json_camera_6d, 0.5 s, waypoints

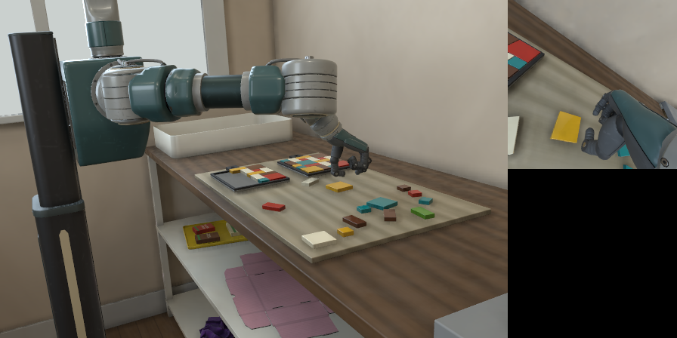R 250 21 1232, 7 96 26, 97 -13 21, 15, tips 17 26 107, 17 68 108, 7 44 74, -10 40 66, -21 39 60. Base. Camera 400, -7 -96 -25
{"arm": {"position": [0.250, 0.021, 1.232], "rotation": [-0.237, -0.238, 0.942, 0.969, -0.129, 0.211], "gripper": 0.015, "thumb": [0.017, 0.026, 0.107], "index": [0.017, 0.068, 0.108], "middle": [0.007, 0.044, 0.074], "ring": [-0.010, 0.040, 0.066], "little": [-0.021, 0.039, 0.060]}, "base": [0.000, 0.000, 0.000]}

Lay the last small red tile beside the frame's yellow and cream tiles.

{"arm": {"position": [0.383, 0.041, 1.173], "rotation": [-0.131, -0.253, 0.958, 0.989, -0.103, 0.108], "gripper": 0.016, "thumb": [0.017, 0.025, 0.107], "index": [0.017, 0.068, 0.108], "middle": [0.007, 0.044, 0.074], "ring": [-0.010, 0.040, 0.066], "little": [-0.021, 0.039, 0.060]}, "base": [0.000, 0.000, 0.000]}
